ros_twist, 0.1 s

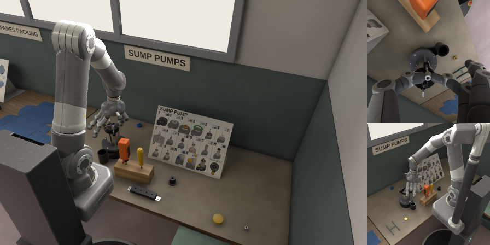R 457 129 211, -1 17 -98, -77 62 12, 10, tips 0 -20 157, 30 95 176, 0 14 159, -30 106 172. Base. Camera -397 -571 1029, 76 28 -59, 37 -93 4

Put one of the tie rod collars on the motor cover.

twist: {linear: {x: 0.000, y: 0.001, z: -0.016}, angular: {x: 0.00, y: 0.00, z: 0.00}}
gripper: {position: 0.000}
thumb: {thumb_x: 0.000, thumb_y: 0.000, thumb_z: 0.000}
index: {index_x: 0.000, index_y: 0.000, index_z: 0.000}
middle: {middle_x: 0.000, middle_y: 0.000, middle_z: 0.000}
ring: {ring_x: 0.000, ring_y: 0.000, ring_z: 0.000}
cmd_vel: {linear: {x: 0.000, y: 0.000}, angular: {z: 0.00}}
